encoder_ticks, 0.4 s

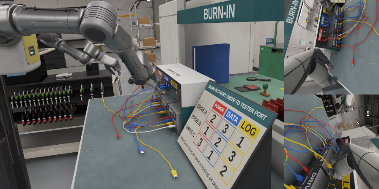R joints 80 43 -112 89 -13 -8 59, 704 -33 188, 58 1 -81, 1 100 1, 3, tips 16 37 134, 17 64 136, 7 49 68, -11 47 60. L joints -6 81 -30 128 8 -42 26, 510 462 206, 35 45 -82, -80 60 0, 15, tips 15 -29 135, 16 -73 136, 7 -47 80, -11 -44 71. Torso joints 908. Base. Camera 458 -1206 523, 12 95 -28, 99 -15 -7
2960,2540,774,3063,1901,1958,2723,3,16,37,134,17,64,136,7,49,68,-11,47,60,1983,2972,1710,3499,2139,1575,2346,15,15,-29,135,16,-73,136,7,-47,80,-11,-44,71,908,0,0,2048

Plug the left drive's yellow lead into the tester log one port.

2944,2525,798,3005,1902,2003,2705,0,21,60,126,21,41,127,7,49,68,-11,47,60,1982,2972,1711,3500,2138,1575,2347,15,15,-29,135,16,-73,136,7,-47,80,-11,-44,70,908,0,0,2048
